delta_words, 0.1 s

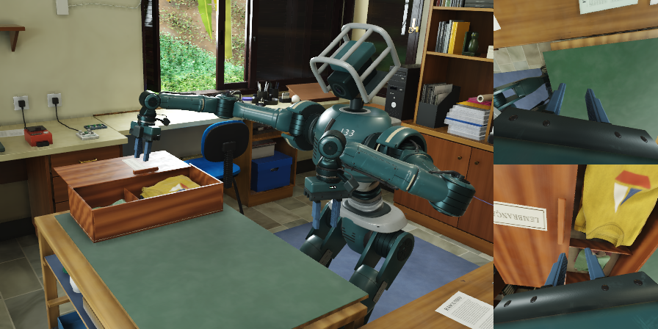R -366 563 1713, -15 98 -9, 82 8 -56, 34. L 217 537 1139, 0 100 0, -96 0 -27, 38. Base. Camera 764, 1 32 95, 100 -3 0

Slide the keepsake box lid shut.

R right 2 down 10 away 23 tipnear 2 cw 9 tipright 1 B500500500
